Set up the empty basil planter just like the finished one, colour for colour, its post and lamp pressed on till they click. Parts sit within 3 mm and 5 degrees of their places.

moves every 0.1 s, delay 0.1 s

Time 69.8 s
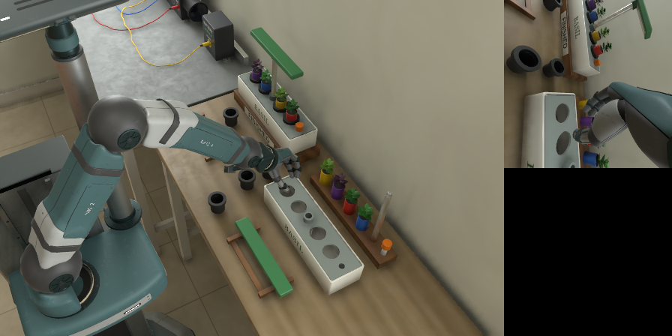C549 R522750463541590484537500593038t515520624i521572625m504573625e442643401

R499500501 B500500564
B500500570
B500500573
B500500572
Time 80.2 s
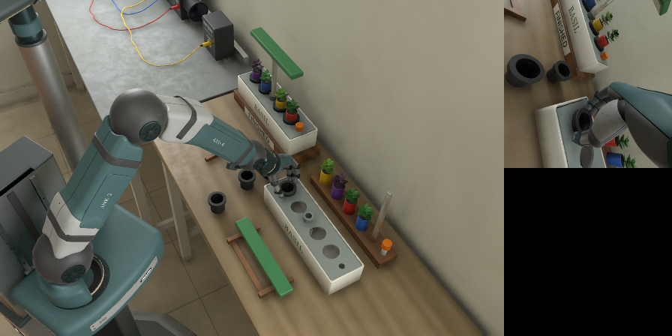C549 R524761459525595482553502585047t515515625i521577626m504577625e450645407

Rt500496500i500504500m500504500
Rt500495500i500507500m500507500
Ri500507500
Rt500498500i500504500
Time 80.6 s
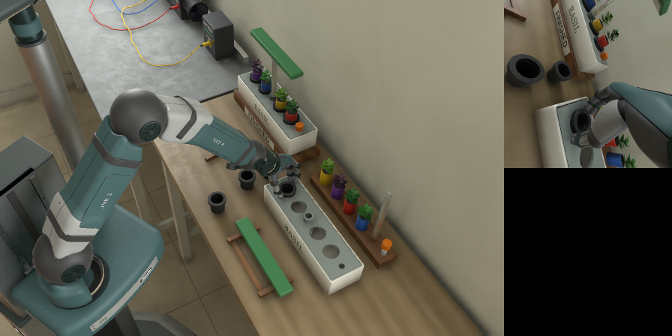C549 R524761459525595482553502585056t515510625i521582626m504582625e450645407

Ri500501500
hold
hold
R500492500
R500484500m500501500
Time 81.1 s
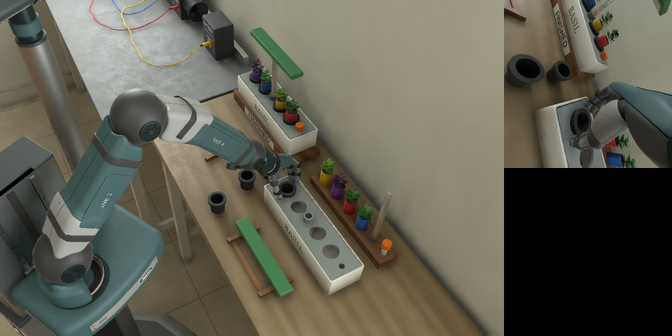C549 R524760459525595482553502585060t515509625i521584626m504584625e449645406

R498479504500499500500
R495478510500498499500t501499500i500501500m500502500
R490483522500495499500
R486488533500493499500t500498500i500502500m500502500
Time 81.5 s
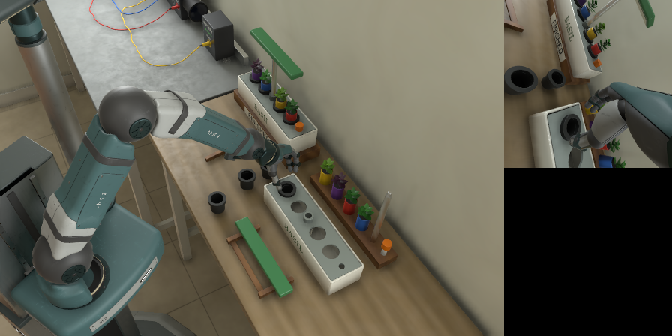C549 R522752464526595484550501587061t515509625i521585626m504585625e445642406

R482495540500491499500
R481501542500491499500t500497500i500502500m500502500
R482507539501492499500
R484511534501494499500i500502500m500502500
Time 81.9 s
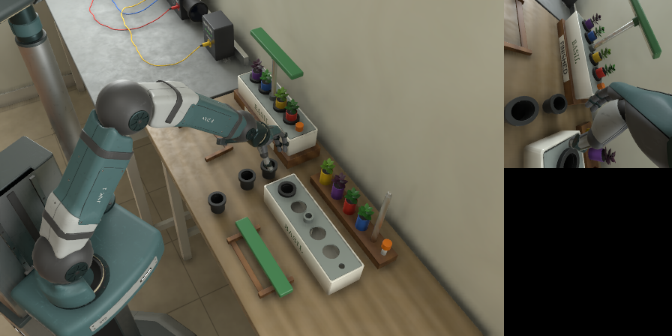C549 R515752482530595488538500593066t515506625i521587626m504587625e444644412

R489513523501496500500
R494513512500497500500
R497508505
R498504503
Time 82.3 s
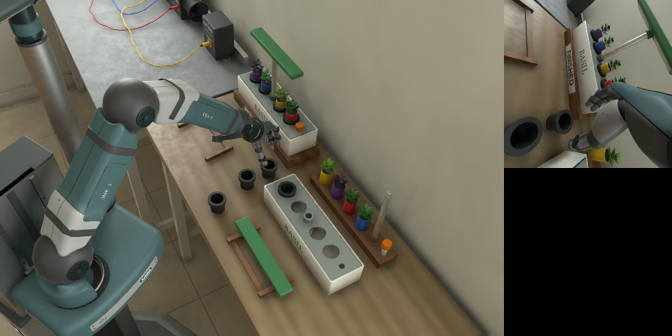C549 R513757487530595488534500594068t515506625i521588626m504588625e445648416

hold
R499501500
hold
hold
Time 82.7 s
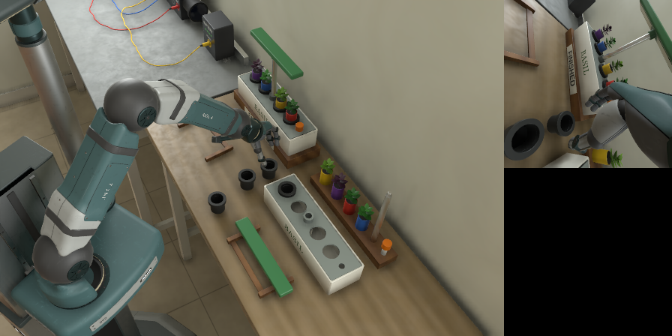C549 R512757487530595489534500594068t515506625i521588626m504588625e445648417

hold
R500508500t500501500i500499500m500499500
R500518500t500506500i500497500m500498500
R500523500t500500499i501500500m500499500
R500522500t500504500i500497500m500498500
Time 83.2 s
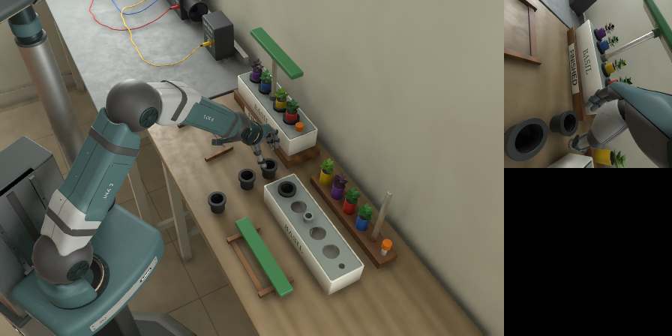C549 R512762487530595489534500594064t515508625i521586626m504587625e447651419

R500519500t500500499i500499500
R500515500t500505500i500496500m500497500
R500509500t500502500i500499500m500499500
Rt500507500i500496500m500497500
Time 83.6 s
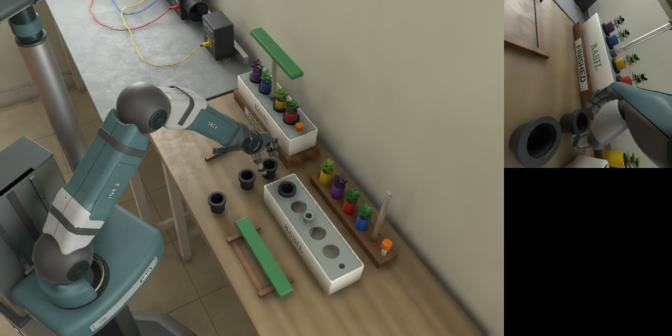C549 R513770488530595489534500594058t515511624i521584626m504585625e449654421

Rt500498500i500500499m500499500
Rt500504500i500495500m500495500
Rt500504500i500495500m500495500
Rt500504500m500495500
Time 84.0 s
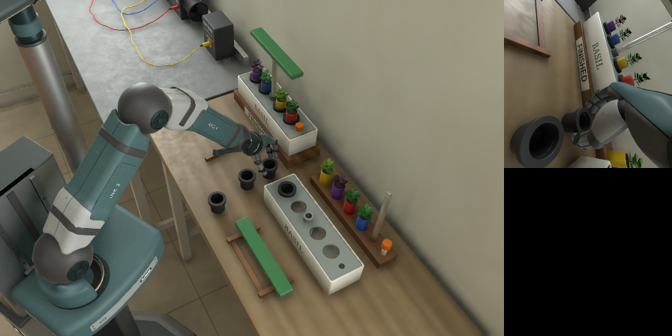C549 R513770488530595489534500594053t515513624i521581625m504582625e449654421

Rt500504500i500495500m500495500
Rt500499500i500501500m500495500
Ri500499500m501500500
Rt500505500i500497500m500500499
Rt500511499i500493499m500499499
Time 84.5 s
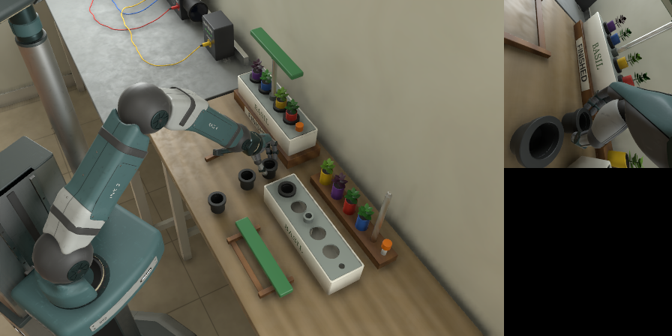C549 R513770488530595489534500594049t515514624i521578626m504578625e449654421

Rt501513498i500492499m500497499
hold
Rt501512499i499491499m500495500
Rt501512499
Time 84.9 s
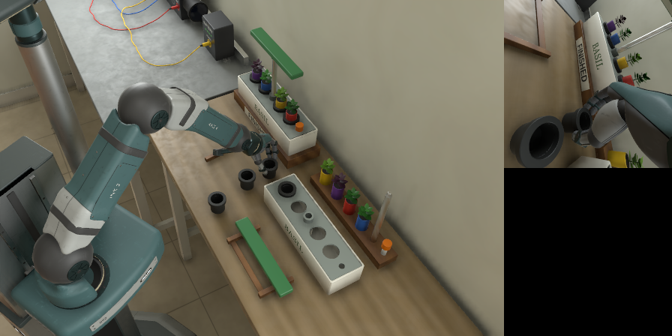C549 R513770488530595489534500594046t515517624i522577625m504578625e449654421

hold
R500498500i500492499m500496499
R500490499
R501479498
